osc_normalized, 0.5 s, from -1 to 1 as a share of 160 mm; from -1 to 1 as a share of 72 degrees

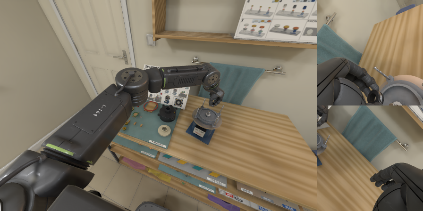R 419 -385 382, 0 0 -100, 100 0 0, 81, tips 13 -10 103, 18 89 104, 3 90 105, -11 90 102, -24 88 86. L 620 -119 246, 0 0 -100, -66 75 0, 15, tips 13 -24 104, 20 -52 105, 5 -52 106, -9 -34 50, -18 -34 46. Base. Head 18 42. Camera 133 23 611, 71 23 -67, 31 -95 0

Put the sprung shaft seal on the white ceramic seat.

[0.000, 0.000, 0.000, 0.000, 0.000, 0.000, -1.00, 0.000, 0.000, 0.000, 0.000, 0.000, 0.000, 0.000, 0.000, 0.000, 0.000, 0.000, 0.000, 0.000, 0.000, 0.000, -0.001, 0.005, -0.059, 0.003, -0.006, 0.000, 0.98, 0.000, 0.000, 0.000, 0.000, 0.000, 0.000, 0.000, 0.000, 0.000, 0.000, 0.000, 0.000, 0.000, 0.000, 0.000, 0.000, 0.000, 0.000, 0.000, 0.000]
